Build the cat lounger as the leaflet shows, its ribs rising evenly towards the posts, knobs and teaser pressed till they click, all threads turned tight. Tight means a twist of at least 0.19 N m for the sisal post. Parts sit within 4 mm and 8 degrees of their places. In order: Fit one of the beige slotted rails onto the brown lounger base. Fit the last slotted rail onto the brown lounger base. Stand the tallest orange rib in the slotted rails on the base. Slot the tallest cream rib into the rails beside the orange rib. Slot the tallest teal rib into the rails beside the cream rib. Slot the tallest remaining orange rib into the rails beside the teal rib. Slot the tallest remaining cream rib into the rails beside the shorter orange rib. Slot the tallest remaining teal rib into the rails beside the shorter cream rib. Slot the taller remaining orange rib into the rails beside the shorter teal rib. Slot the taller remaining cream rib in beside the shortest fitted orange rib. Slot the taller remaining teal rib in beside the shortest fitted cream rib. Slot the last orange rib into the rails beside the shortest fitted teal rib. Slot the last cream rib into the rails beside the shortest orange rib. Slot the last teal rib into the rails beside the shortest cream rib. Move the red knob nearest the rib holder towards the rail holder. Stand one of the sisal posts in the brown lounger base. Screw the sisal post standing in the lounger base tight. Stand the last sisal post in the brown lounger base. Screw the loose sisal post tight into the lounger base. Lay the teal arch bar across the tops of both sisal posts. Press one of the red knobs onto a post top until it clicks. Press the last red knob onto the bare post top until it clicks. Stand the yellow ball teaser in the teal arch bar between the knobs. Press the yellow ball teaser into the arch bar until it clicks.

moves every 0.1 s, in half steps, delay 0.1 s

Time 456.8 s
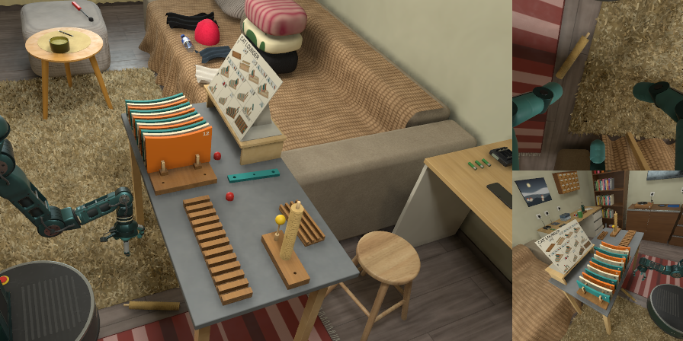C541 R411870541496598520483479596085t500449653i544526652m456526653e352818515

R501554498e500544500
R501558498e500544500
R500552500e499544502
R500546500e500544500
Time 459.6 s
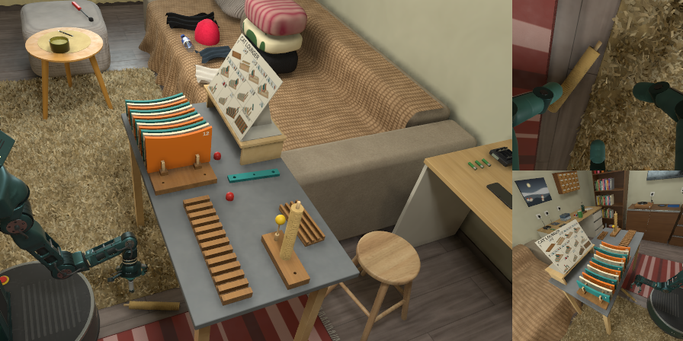C541 R411936541496598520483479596085t500449653i544526652m456526653e352882515

R502548501e502544501
R500548500e500544500
R501548498e500544500
R501546498e500544500
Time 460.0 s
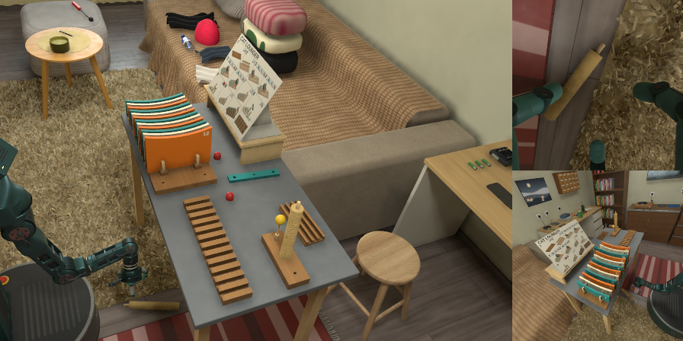C541 R411945541496598520483479596085t500449653i544526652m456526653e352891515

R500546500e502544501
R500544500e500544500
R500542500e502544501
R503536499e502544501
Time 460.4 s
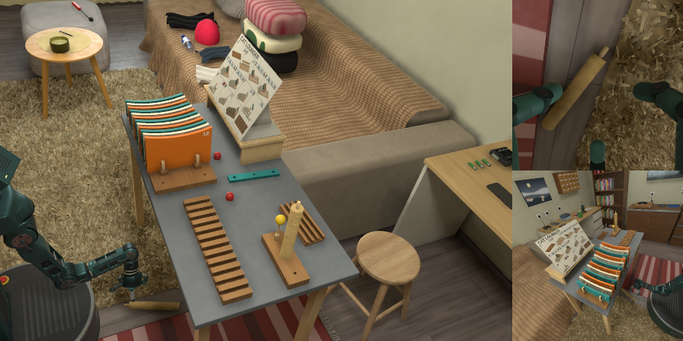C541 R411954541496598520483479596085t500449653i544526652m456526653e352900515

R502530501e502536501
R500522500e502524501
R500514500e500510500
hold
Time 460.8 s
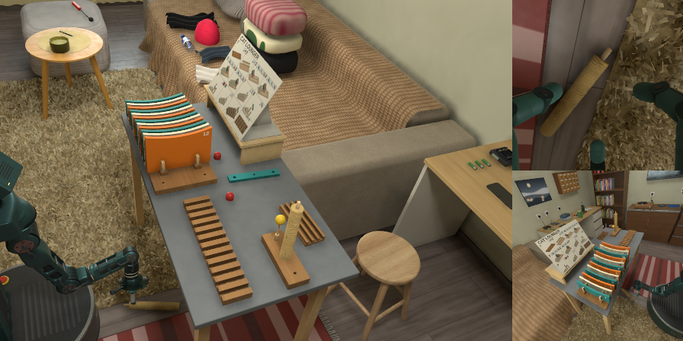C541 R411959541496598520483479596085t500449653i544526652m456526653e352907515

hold
R500506500
R505514503500502500500
R512524507500506500500
R521538515500510500500
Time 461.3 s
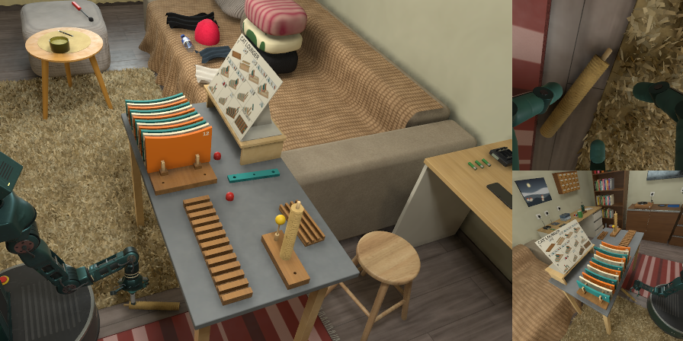C541 R411960541496598520484479596085t500449653i544526652m456526653e353908516

R527552518499514502500
R527562518499514502500
R523564516500512500500
R515554514501508498500
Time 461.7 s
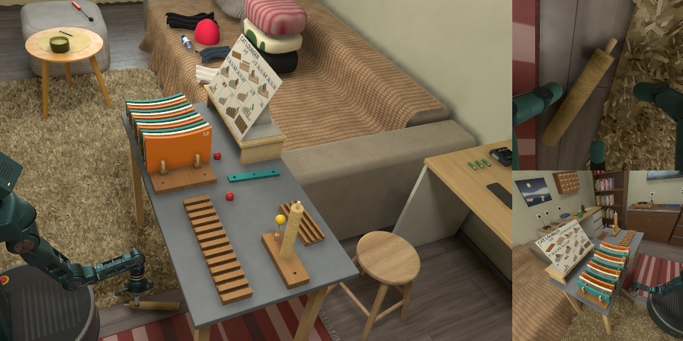C541 R416969545497598520492480598085t500449653i544526652m456526653e359905519

R509538508
R504520505500502500500
R502508501
hold
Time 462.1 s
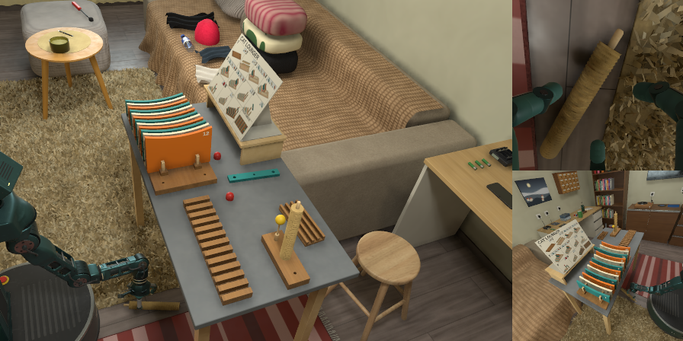C541 R418977546498598520496480598085t500449653i544526652m456526653e362903521

hold
R499512502501500498500
R496522502
R497534505
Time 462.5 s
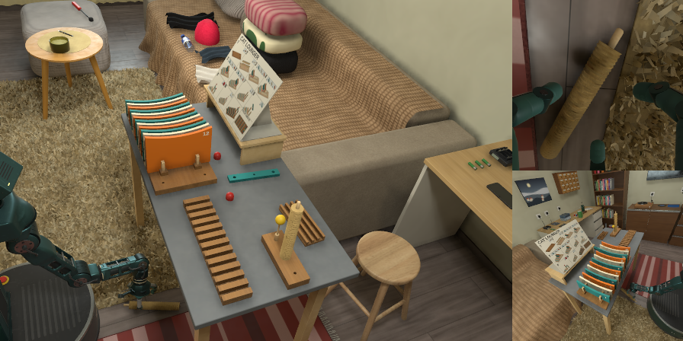C541 R418978547499598520496479598085t500449653i544526652m456526653e362904521

R500542504
R501548505
R500550507
R502544508
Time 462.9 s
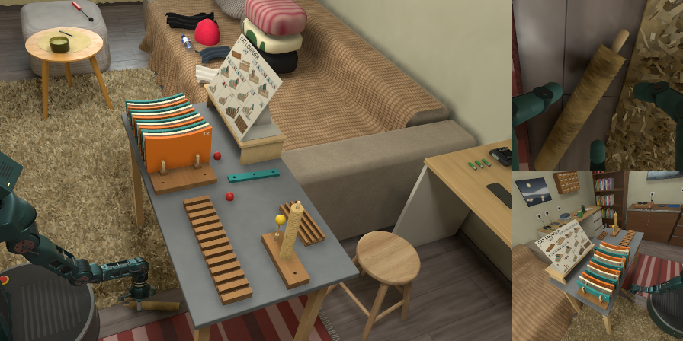C541 R418986547499598521496479598085t500449653i544526652m456526653e364902523

R500540504
R502534504
R502528504
R501518503
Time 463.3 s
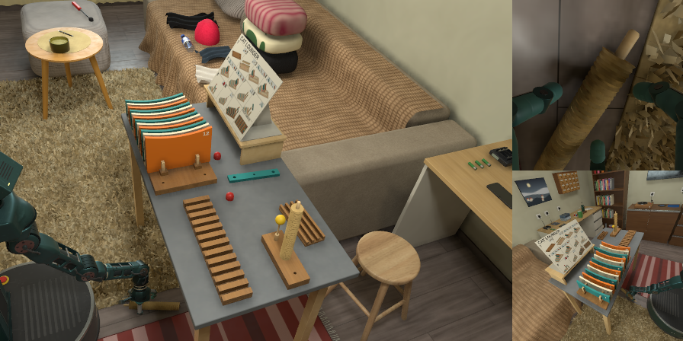C541 R418993549499598521496479598085t500449653i544526652m456526653e370899526

hold
hold
Rt500503500i498499500m502499500
R502504501t500508500i493496500m507496500
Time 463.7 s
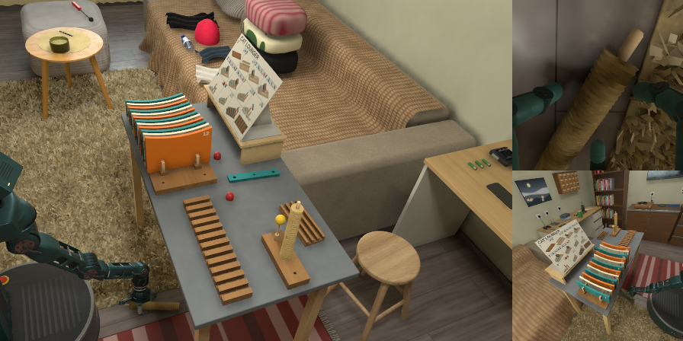C541 R418995549499598521496479598085t500449653i544526652m456526653e371898527

Rt500512500i490494500m510494500
Rt500512500i490494500m510494500
Rt500513500i490494500m511494500
Rt500513500i489494500m511494500
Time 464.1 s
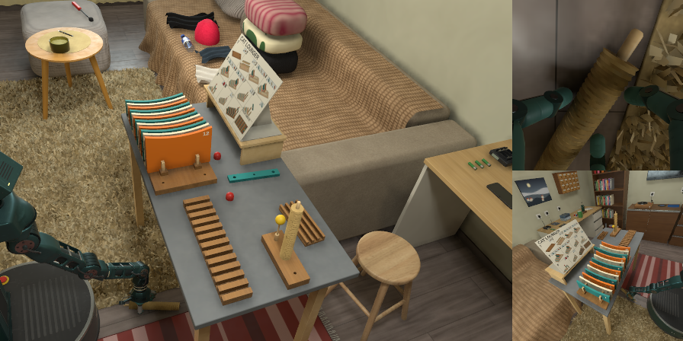C541 R418995549499598521496479598061t500462653i534520653m466520653e371898527

Rt500500499i489494500m511494500
Rt500498499i489494500m511493500
Rt500505499i496498499m504498499
Rt500517496i489494494m511493494
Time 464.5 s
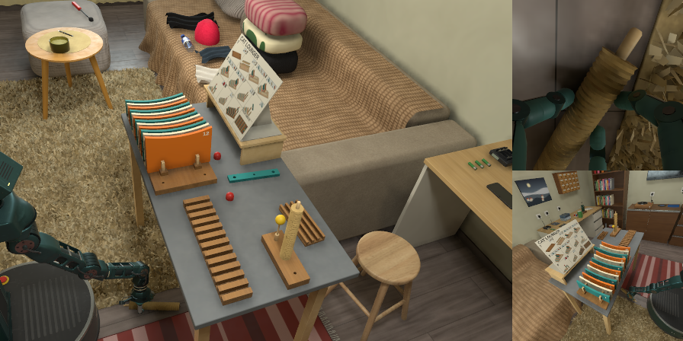C541 R418995549499598521496479598045t500463653i524514653m476514654e371898527

Rt500527491i478488487m522487487
Rt500533486i471483481m529483481
Ri474485484m526485483
hold
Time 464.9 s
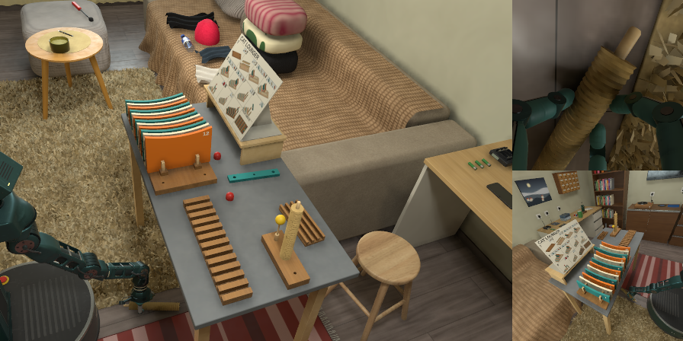C541 R418995549499598521496479598036t500463654i518511649m481511650e371898527

Ri478487486m523487485
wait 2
R502492501
R502478501
R502466501501500498500
R502460501
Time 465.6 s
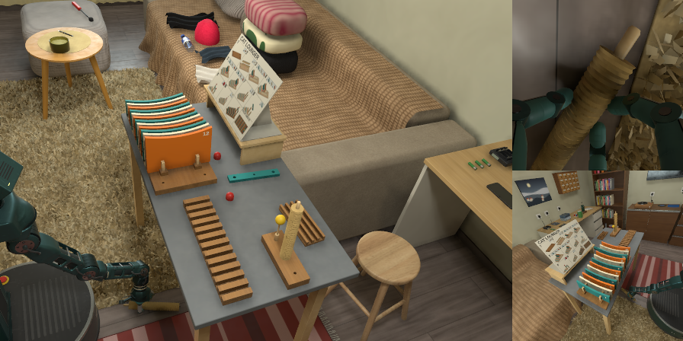C541 R417993549499598521496479598036t500462654i518510649m483510649e369899526

R502460501
R502458501
R501458498
R503458499
